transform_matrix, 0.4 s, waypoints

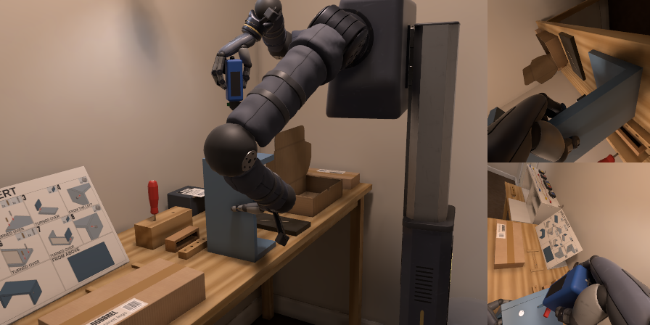R 389 50 483, -1 3 -100, 80 60 1, 36, tips 15 21 124, 23 71 125, 6 71 125, -10 43 55, -22 42 51. L 370 89 150, 96 -10 -26, 14 98 15, 10, tips 16 -33 124, 24 -58 125, 5 -56 125, -12 -54 121, -27 -55 110. Base. Camera -181 1200 569, 42 -88 -23, -91 -42 -4
right matrix: -0.595 0.804 -0.008 0.389 0.803 0.595 0.033 0.050 0.031 0.013 -0.999 0.483; gripper: 0.036; thumb: 0.015 0.021 0.124; index: 0.023 0.071 0.125; middle: 0.006 0.071 0.125; ring: -0.010 0.043 0.055; little: -0.022 0.042 0.051
left matrix: -0.239 0.137 0.961 0.370 0.177 0.980 -0.095 0.089 -0.955 0.148 -0.259 0.150; gripper: 0.010; thumb: 0.016 -0.033 0.124; index: 0.024 -0.058 0.125; middle: 0.005 -0.056 0.125; ring: -0.012 -0.054 0.121; little: -0.027 -0.055 0.110
base: 0.000 0.000 0.000

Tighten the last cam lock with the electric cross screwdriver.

right matrix: -0.603 0.797 -0.026 0.364 0.796 0.604 0.038 0.057 0.046 0.002 -0.999 0.455; gripper: 0.021; thumb: 0.019 0.061 0.108; index: 0.021 0.049 0.118; middle: 0.005 0.050 0.117; ring: -0.010 0.044 0.055; little: -0.022 0.042 0.050
left matrix: -0.241 0.137 0.961 0.369 0.178 0.979 -0.095 0.089 -0.954 0.148 -0.260 0.149; gripper: 0.000; thumb: 0.020 -0.070 0.104; index: 0.020 -0.037 0.115; middle: 0.005 -0.045 0.119; ring: -0.012 -0.047 0.119
